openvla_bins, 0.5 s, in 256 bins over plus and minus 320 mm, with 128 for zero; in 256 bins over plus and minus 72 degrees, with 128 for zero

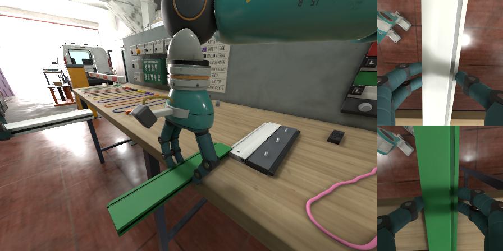R -5 79 254, -4 92 39, -69 -30 65, 42, tips 0 -29 145, 12 30 147, -12 30 146. L -311 2 214, 1 91 41, -69 -29 66, 42, tips 0 29 145, 12 -30 146, -12 -30 146. Base. Head 0 24. Camera 1054, 0 -91 -41

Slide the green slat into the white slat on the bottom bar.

143 123 142 127 129 127 56 128 128 128 128 128 128 128 128 128 128 128 128 128 128 128 55 128 128 128 128 128 128 128 128 128 128 128 128 128 128
